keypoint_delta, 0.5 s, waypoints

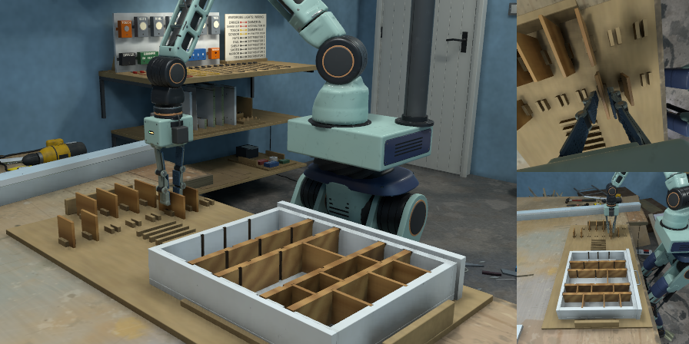R -198 427 1359, 1 100 0, 71 -1 71, 24. Base. Camera 1268, 0 26 96, 100 -1 0

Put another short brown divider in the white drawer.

R500506500516500516484500484 B500500500
